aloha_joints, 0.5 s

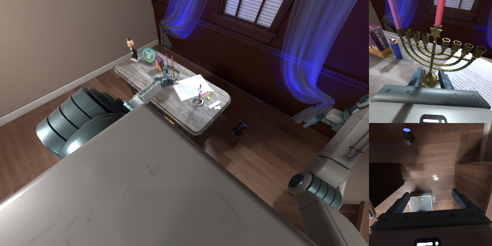R joints 48 0 68 0 -116 0, 725 -239 1084, 0 0 -100, 0 -100 0, 110. L joints 13 39 56 52 -15 -14, 662 686 912, 84 26 -47, 30 -96 1, 41. Torso joints 917. Camera 105 48 1612, 37 35 -86, 68 -73 0
[0.233, 0.675, 0.984, 0.903, -0.262, -0.243, 0.37, 0.835, 0.000, 1.184, -0.002, -2.018, -0.002, 1.00, 0.917]

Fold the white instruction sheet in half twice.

[0.241, 0.674, 0.975, 0.913, -0.265, -0.258, 0.00, 0.836, 0.000, 1.181, -0.001, -2.017, -0.002, 1.00, 0.917]
